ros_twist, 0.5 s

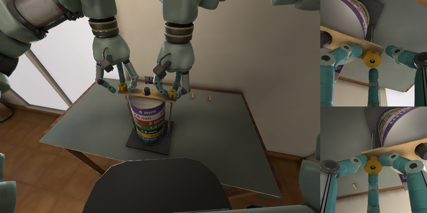R 388 -58 299, -1 0 -100, 86 50 0, 23, tips 0 -20 146, 17 8 146, -17 9 145. L 429 105 301, 0 0 -100, -60 80 0, 45, tips 0 30 147, 26 -15 147, -26 -15 147. Base. Head -3 47. Camera 106 -4 537, 68 -4 -73, -6 -100 0

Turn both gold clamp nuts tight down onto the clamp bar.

right_twist: {linear: {x: -0.001, y: 0.000, z: -0.001}, angular: {x: 0.00, y: 0.00, z: 0.00}}
right_gripper: {position: 0.008}
right_thumb: {thumb_x: 0.000, thumb_y: -0.003, thumb_z: 0.002}
right_index: {index_x: 0.004, index_y: 0.002, index_z: 0.004}
right_middle: {middle_x: -0.008, middle_y: 0.002, middle_z: 0.006}
left_twist: {linear: {x: 0.001, y: -0.003, z: 0.001}, angular: {x: 0.00, y: 0.00, z: 0.00}}
left_gripper: {position: 0.019}
left_thumb: {thumb_x: 0.000, thumb_y: -0.028, thumb_z: 0.000}
left_index: {index_x: -0.024, index_y: 0.013, index_z: 0.000}
left_middle: {middle_x: 0.023, middle_y: 0.013, middle_z: 0.000}
cmd_vel: {linear: {x: 0.000, y: 0.000}, angular: {z: 0.000}}
head: {pan: 0.00, tilt: 0.00}
